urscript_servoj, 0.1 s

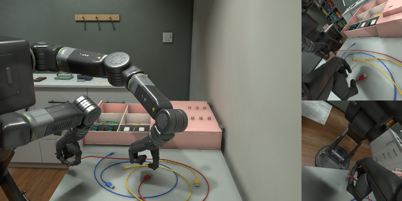R joints 75 -4 -94 85 -79 88 84, 284 100 843, 16 1 -99, -99 -6 -16, 1, tips 18 35 106, 20 57 107, 6 45 63, -10 41 57, -22 41 52. L joints 89 16 -116 43 -58 104 22, 505 218 850, 0 0 -100, 100 -4 0, 11, tips 18 -29 107, 18 -65 108, 6 -43 74, -10 -40 66, -22 -39 60. Torso joints 297. Base. Camera 926 -402 1324, -52 80 -31, 84 54 0
servoj([1.3168, -0.0641, -1.6425, 1.4805, -1.3734, 1.5334, 1.4729]) # right
rq_move(253) # right
set_thumb([0.018, 0.035, 0.106]) # right
set_index([0.020, 0.057, 0.107]) # right
set_middle([0.006, 0.045, 0.063]) # right
set_ring([-0.010, 0.041, 0.057]) # right
set_little([-0.022, 0.041, 0.052]) # right
servoj([1.5480, 0.2863, -2.0275, 0.7589, -1.0208, 1.8094, 0.3754]) # left
rq_move(226) # left
set_thumb([0.018, -0.029, 0.107]) # left
set_index([0.018, -0.065, 0.108]) # left
set_middle([0.006, -0.043, 0.074]) # left
set_ring([-0.010, -0.040, 0.066]) # left
set_little([-0.022, -0.039, 0.060]) # left
set_torso([0.297])
set_base([0.000, 0.000, 0.0000])

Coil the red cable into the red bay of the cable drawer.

servoj([1.3395, -0.0578, -1.6478, 1.5451, -1.4030, 1.5165, 1.5310]) # right
rq_move(255) # right
set_thumb([0.019, 0.044, 0.101]) # right
set_index([0.021, 0.048, 0.103]) # right
set_little([-0.022, 0.042, 0.051]) # right
servoj([1.5444, 0.2813, -2.0273, 0.7484, -1.0193, 1.8158, 0.3699]) # left
set_thumb([0.018, -0.028, 0.107]) # left
set_middle([0.006, -0.044, 0.073]) # left
set_base([0.000, 0.000, -0.0005])
